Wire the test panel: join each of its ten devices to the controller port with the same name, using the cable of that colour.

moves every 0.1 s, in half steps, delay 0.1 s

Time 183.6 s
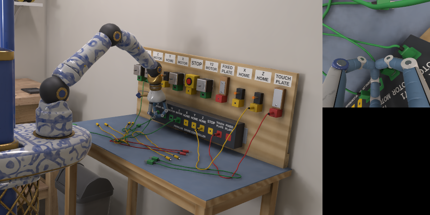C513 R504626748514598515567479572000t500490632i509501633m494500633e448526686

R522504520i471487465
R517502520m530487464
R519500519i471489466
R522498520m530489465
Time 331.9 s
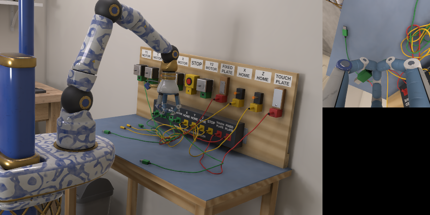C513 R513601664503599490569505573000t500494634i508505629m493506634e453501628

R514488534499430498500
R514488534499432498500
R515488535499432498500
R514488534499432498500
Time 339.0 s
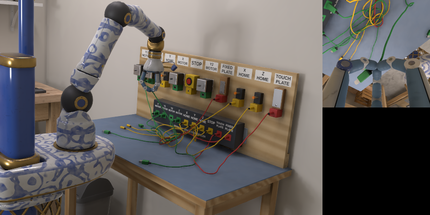C513 R494587700498600498443497418001t500494635i509505630m493506635e461504631

R455566483482486513500
R452570483481484514500
R450570484477482516500
R451570486476484517500e541540540
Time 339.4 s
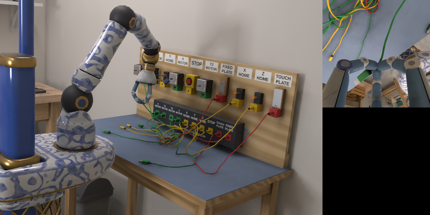C513 R484601696489598485453481414001t500494635i509505630m493506635e466508636

R451572486476484515500e553550540
R452570483476484515500e548554543
R452570483475484513500
R451572486477486512500
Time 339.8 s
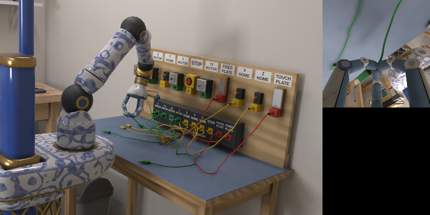C513 R474616692481592465467460414001t500494634i509505630m493506635e475518645

R458570489477488509500
R465564489481490507500
R474558492484492505500
R482548494489494505500
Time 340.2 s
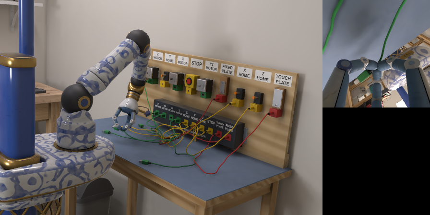C513 R465629690478584450478446419001t500494635i509505630m493506635e479530657

R491536496495496503500
R497524499
R500512500
R502504499500500500500
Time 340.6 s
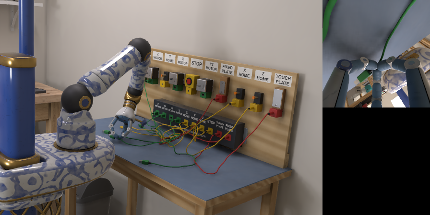C513 R462639688478579443483439422001t500494635i509505630m493506635e480537662

hold
hold
Ri500499500
Rt500502497i501500501m504496496
Rt500496498i503501502m498499497
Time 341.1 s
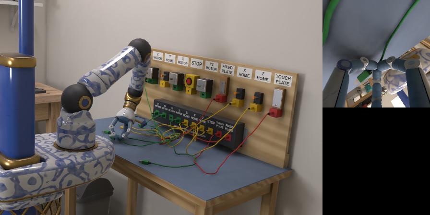C513 R462640688478579443483439422001t500494635i509505630m493506635e480538662

Rt500492498i504502502m494501497
Rt500492499m494502498
Rt500494500
Rt500496500i501501501
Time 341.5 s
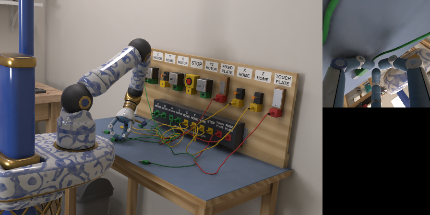C513 R462640688478579443483439422011t500487632i512507632m488507632e480538662

hold
Rt500497501
hold
Rt500497502
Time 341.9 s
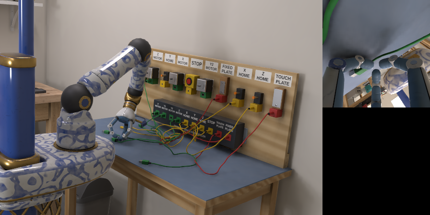C513 R462639688478579443483440422013t500486631i513507633m487508632e480538662

hold
Rt500496502
R500500500t500495502i502501500m499501500
R500488500t500494502
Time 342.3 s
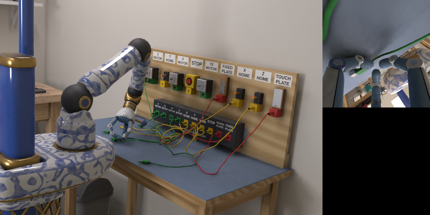C513 R462639688478579443483440422014t500486632i513507633m487508632e480537662

R498474501502500499500e505488485
R497464499517498494500t500499500e506460456
R497458495538498489500t500502499e492424430
R495458491552498482500t500503499
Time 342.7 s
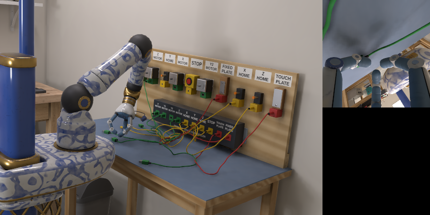C513 R462634689482585451482448417019t500481633i515508633m486508632e481533658

R492462491562500478500
R491468489562502478500
R493474488551504480500
R497486495530502488500
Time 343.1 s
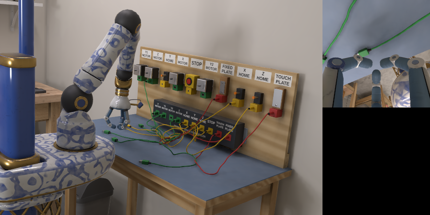C513 R461627687497600491476491403017t500483632i515508633m486508632e470511637

hold
R501502502
hold
hold
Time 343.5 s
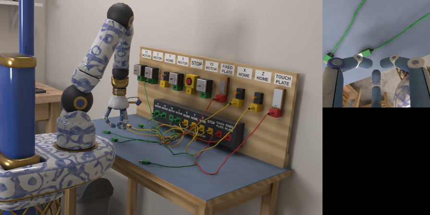C513 R460626687500600500475500403017t500483632i515508633m486508632e463505631

R501510502500506500500
R504522502500510500500
R506532501500514500500
R507540500500516500500
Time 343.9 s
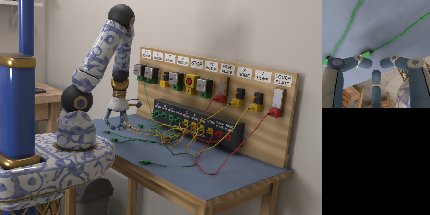C513 R461629688500600500471500404017t500483632i515508633m486508632e464506633

R504546500500514500500
R504548500500512500500
R503544501
R501536502
